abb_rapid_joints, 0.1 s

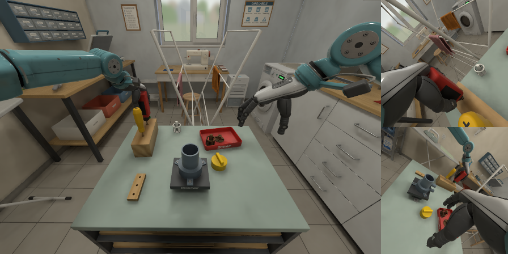R joints 114 55 -78 99 112 -75 -17, 515 -200 1066, 0 0 -100, 43 90 0, 89, tips 15 -5 124, 23 99 126, 7 99 125. L joints 128 23 -125 57 113 -48 19, 723 206 1016, 0 -3 -100, -98 18 0, 49, tips 16 -17 124, 24 -84 126, 6 -76 125. Torso joints 215. Base. Head 0 35. Camera 196 0 1285, 82 0 -57, 0 -100 0
T_ROB_R: MoveAbsJ [114.1,54.8,-77.8,98.9,111.9,-75.2,-17.3], vmax, fine, tool0;
T_ROB_R: g_MoveTo 88.7;
T_ROB_R: Set_thumb [15.3,-5.1,124.2];
T_ROB_R: Set_index [23.4,98.8,125.5];
T_ROB_R: Set_middle [6.6,98.6,125.2];
T_ROB_L: MoveAbsJ [128.1,23.5,-125.1,57.2,112.9,-48.3,19.0], vmax, fine, tool0;
T_ROB_L: g_MoveTo 48.8;
T_ROB_L: Set_thumb [15.7,-16.5,124.2];
T_ROB_L: Set_index [23.8,-84.2,125.8];
T_ROB_L: Set_middle [6.4,-76.5,124.8];
Set_torso [214.8];
Set_base [0.0,0.0,0.0];
Set_head [-0.1,35.1];

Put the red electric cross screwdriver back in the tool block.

T_ROB_R: MoveAbsJ [114.1,54.7,-77.8,98.8,112.0,-75.2,-17.4], vmax, fine, tool0;
T_ROB_R: g_MoveTo 88.5;
T_ROB_R: Set_thumb [15.7,-4.3,124.1];
T_ROB_R: Set_index [23.5,98.3,125.5];
T_ROB_R: Set_middle [6.7,99.0,125.1];
T_ROB_L: MoveAbsJ [127.9,23.5,-124.8,57.1,112.7,-48.4,18.9], vmax, fine, tool0;
T_ROB_L: g_MoveTo 49.1;
T_ROB_L: Set_thumb [14.7,-16.6,124.2];
T_ROB_L: Set_index [23.8,-84.3,125.8];
T_ROB_L: Set_middle [6.4,-76.6,124.8];
Set_base [-0.1,-0.1,0.0];
